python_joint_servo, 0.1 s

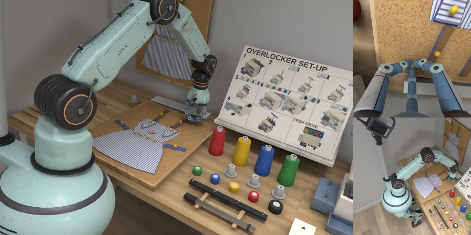R joints 13 41 88 3 44 -83, 528 -123 26, -1 0 -100, 37 93 0, 6, tips 0 -10 146, 9 5 147, -10 6 146. Torso joints 262. Base. Camera -525 -574 668, 78 40 -49, 50 -86 9
arm.servo_j([0.221, 0.707, 1.528, 0.051, 0.769, -1.447])
arm.gripper.move(0.006)
arm.move_thumb(0.000, -0.010, 0.146)
arm.move_index(0.009, 0.005, 0.147)
arm.move_middle(-0.010, 0.006, 0.146)
torso.move(0.262)
base.move(0.000, 0.000, 0.000)

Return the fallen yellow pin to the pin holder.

arm.servo_j([0.214, 0.690, 1.514, 0.048, 0.800, -1.439])
arm.gripper.move(0.000)
arm.move_thumb(0.000, -0.004, 0.143)
arm.move_index(0.000, 0.000, 0.142)
arm.move_middle(-0.002, 0.001, 0.142)
